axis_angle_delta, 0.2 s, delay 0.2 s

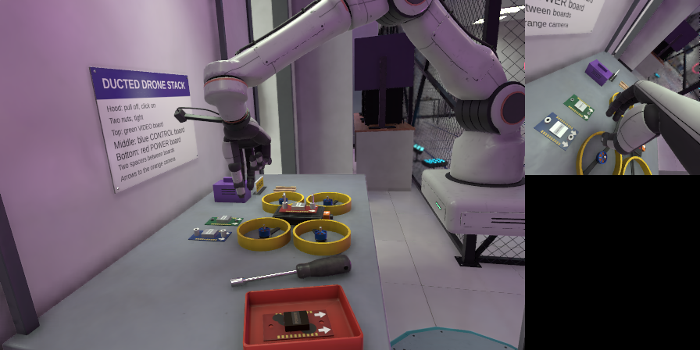R 663 153 990, -1 -2 -100, 11 -99 2, 38, tips 21 37 177, 33 96 178, 9 96 178, -14 57 94, -30 55 85. Base. Camera 383 887 1215, 28 -93 -25, -96 -27 -8

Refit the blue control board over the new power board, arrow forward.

position: 4.7 4.0 -1.9; rotation: -0.03 -0.02 -1.00 6.1; thumb: 0.0 0.0 0.0; index: 0.1 0.0 0.0; middle: 0.0 0.0 0.0; ring: 0.0 0.0 0.0; little: 0.0 0.0 0.0
base: 0.0 0.0 0.0
